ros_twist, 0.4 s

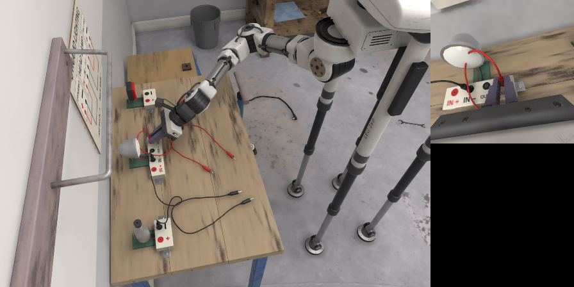R 816 -40 44, 76 0 -65, 0 -100 0, 10. Camera 717 757 992, -9 -61 -79, -98 18 -2

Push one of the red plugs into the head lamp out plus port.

twist: {linear: {x: 0.000, y: 0.000, z: 0.000}, angular: {x: 0.00, y: 0.00, z: 0.00}}
gripper: {position: 0.028}
